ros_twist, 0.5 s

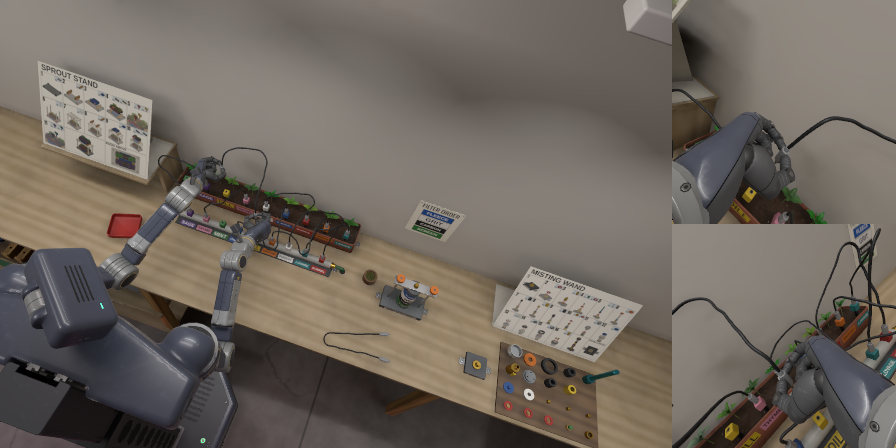R 646 -119 195, 75 54 -38, 60 -80 3, 2, tips 18 34 106, 19 56 108, 6 45 62, -10 43 56, -22 42 51. L 742 45 267, 69 -59 -42, -66 -75 -3, 2, tips 18 -34 106, 19 -56 109, 7 -45 63, -10 -43 56, -22 -41 51. Base. Camera -71 -465 1471, 53 4 -85, 31 -94 15

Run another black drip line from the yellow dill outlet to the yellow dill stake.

right_twist: {linear: {x: 0.004, y: -0.001, z: -0.164}, angular: {x: 0.01, y: 0.01, z: -0.02}}
right_gripper: {position: 0.000}
right_thumb: {thumb_x: 0.000, thumb_y: 0.004, thumb_z: -0.004}
right_index: {index_x: -0.001, index_y: 0.001, index_z: 0.004}
right_middle: {middle_x: 0.000, middle_y: 0.000, middle_z: 0.000}
right_ring: {ring_x: 0.000, ring_y: 0.000, ring_z: 0.000}
right_little: {little_x: 0.000, little_y: 0.000, little_z: 0.000}
left_twist: {linear: {x: 0.015, y: -0.007, z: -0.182}, angular: {x: -0.01, y: 0.00, z: 0.05}}
left_gripper: {position: 0.000}
left_thumb: {thumb_x: 0.000, thumb_y: 0.000, thumb_z: 0.000}
left_index: {index_x: 0.000, index_y: 0.000, index_z: 0.000}
left_middle: {middle_x: 0.000, middle_y: 0.000, middle_z: 0.000}
left_ring: {ring_x: 0.000, ring_y: 0.000, ring_z: 0.000}
left_little: {little_x: 0.000, little_y: 0.000, little_z: 0.000}
cmd_vel: {linear: {x: 0.000, y: 0.000}, angular: {z: 0.000}}
